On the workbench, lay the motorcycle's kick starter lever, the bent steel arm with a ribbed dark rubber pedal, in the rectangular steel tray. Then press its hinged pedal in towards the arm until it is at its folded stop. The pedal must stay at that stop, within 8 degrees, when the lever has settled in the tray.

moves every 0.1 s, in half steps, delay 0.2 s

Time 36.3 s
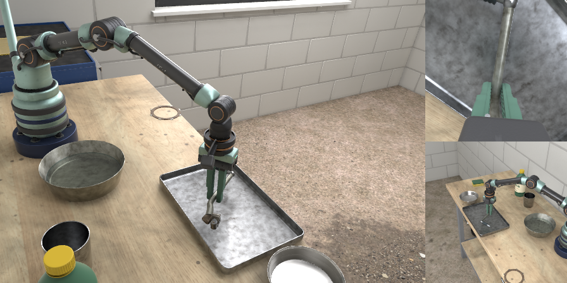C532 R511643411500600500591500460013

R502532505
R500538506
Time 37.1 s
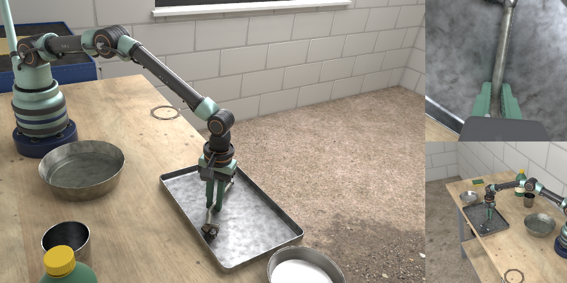C532 R512652412500600500591500459032

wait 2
R503478510
R506458524500504500540
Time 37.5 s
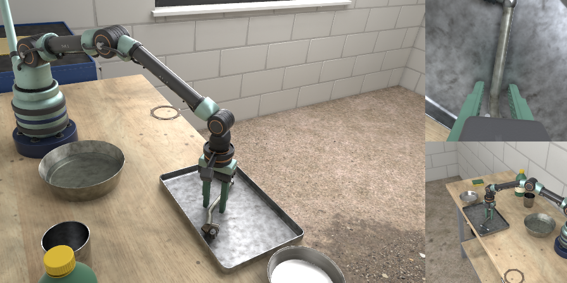C532 R512652412500600500591500459032

R515460555500514500540
R523478584500524500540
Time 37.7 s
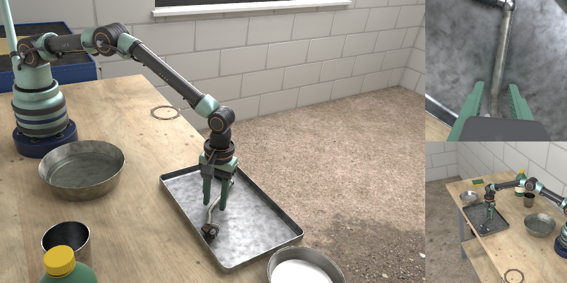C532 R512647414500600500591500458034

R528492599500528500512
R528500601500530500500
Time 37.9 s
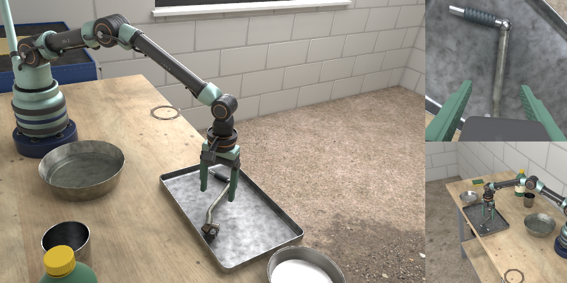C532 R515645422500600500587500450074

R525502591500526500500
R520502576500520500500
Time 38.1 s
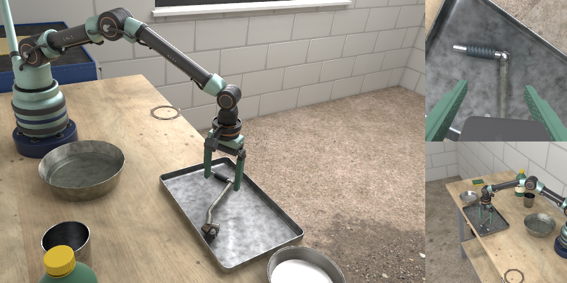C532 R518645433500600500581500441077

R513500544500510500500
R505500515500504500500
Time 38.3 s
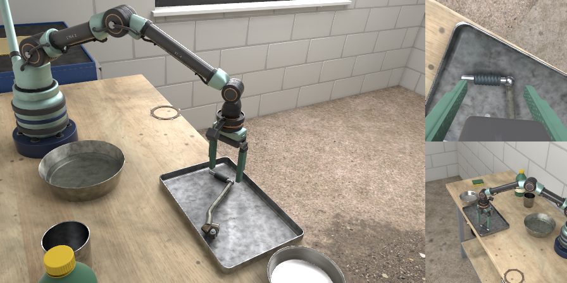C532 R520645441500600500576500435077

hold
hold
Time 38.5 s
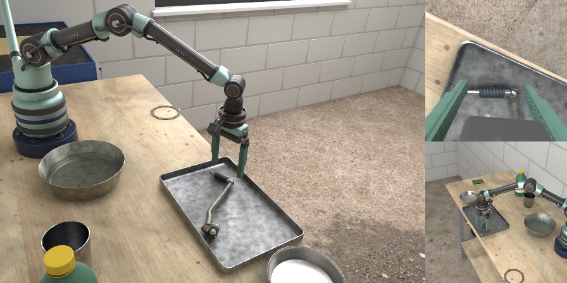C532 R521645443500600500575500434077

hold
R503512499500502500500
R504526500500504500500
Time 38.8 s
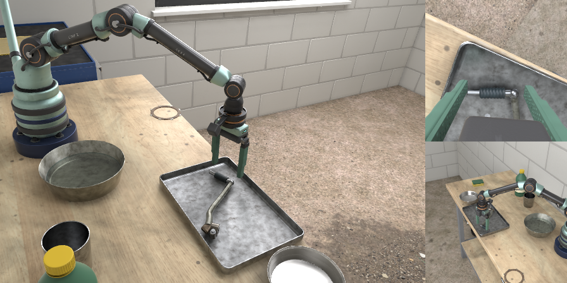C532 R521645443500600500575500434077

R503530499
R499526497500502500500
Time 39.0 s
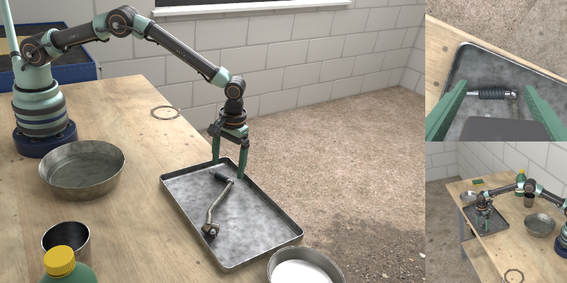C532 R521648443500600500574500433077

R494516487
R489508479
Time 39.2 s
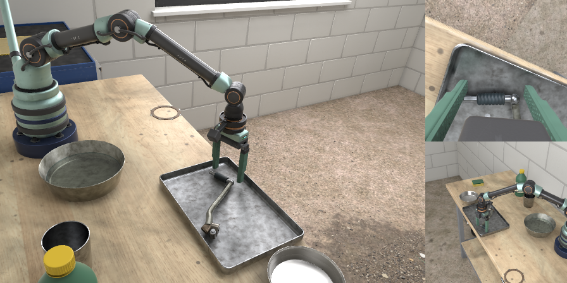C532 R521650443500600500574500432077

R486504471
R483502468
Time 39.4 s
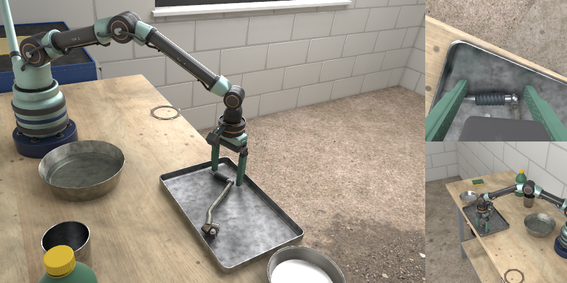C532 R520651441500600500573500432077

R485500466
R487500467500500500497
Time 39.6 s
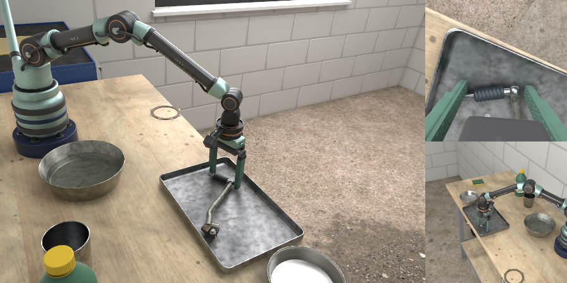C532 R518652437500600500573500432077

R489500468
R490500470500500500490
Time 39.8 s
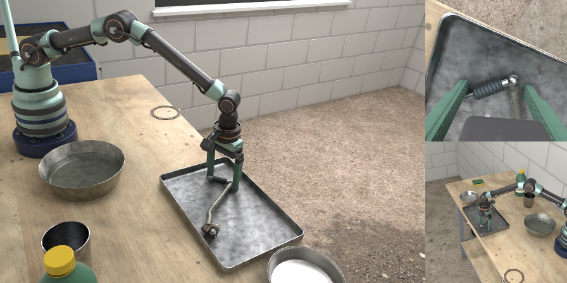C532 R517652434500600500573500432077

R494500472
R496500473500500500488
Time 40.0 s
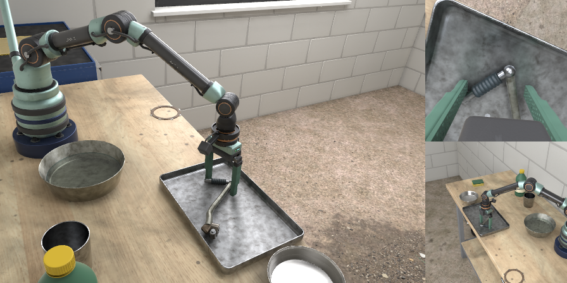C532 R516652431500600500573500432067

R499500476
R500500478
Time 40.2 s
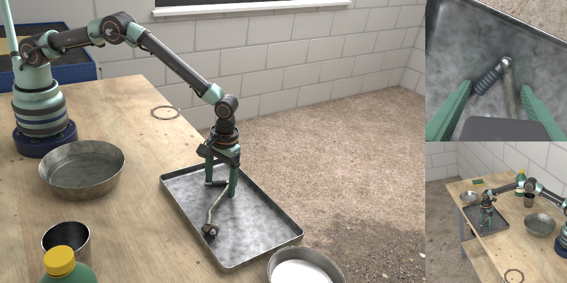C532 R515652428500600500573500432055

R501500487
hold
